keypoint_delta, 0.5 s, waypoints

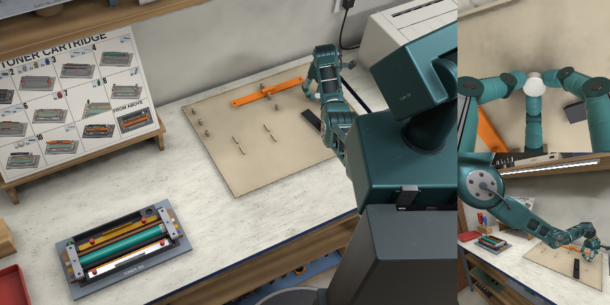R 321 1223 1144, 0 100 0, -32 0 -95, 20, tips 0 -18 151, 17 10 152, -15 9 152. Base. Camera 1252, 2 80 60, 100 -3 0

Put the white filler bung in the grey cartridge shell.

R500466500496500486505500514t500513494i482490490m518490490 B500500500
